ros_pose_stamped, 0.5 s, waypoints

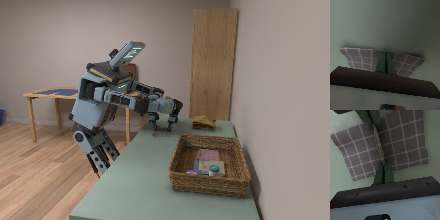R 526 -15 16, -28 -2 -96, -4 100 -1, 3. L 426 -20 15, 19 -1 -98, -2 100 -1, 3. Base. Camera 824 -1708 622, -18 95 -25, 98 19 1
right_pose: {position: {x: 0.5264, y: -0.0146, z: 0.0161}, orientation: {x: 0.018, y: -0.990, z: 0.007, w: 0.139}}
right_gripper: {position: 0.0029}
left_pose: {position: {x: 0.4259, y: -0.0203, z: 0.0149}, orientation: {x: -0.011, y: 0.995, z: -0.005, w: 0.096}}
left_gripper: {position: 0.0028}
base: {forward: 0.0000, left: 0.0000, turn_left: 0.000}

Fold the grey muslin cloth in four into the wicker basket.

right_pose: {position: {x: 0.5281, y: -0.0154, z: 0.0175}, orientation: {x: 0.015, y: -0.990, z: 0.006, w: 0.139}}
right_gripper: {position: 0.0006}
left_pose: {position: {x: 0.4250, y: -0.0196, z: 0.0149}, orientation: {x: -0.016, y: 0.996, z: -0.006, w: 0.093}}
left_gripper: {position: 0.0009}
base: {forward: -0.0002, left: 0.0003, turn_left: 0.000}
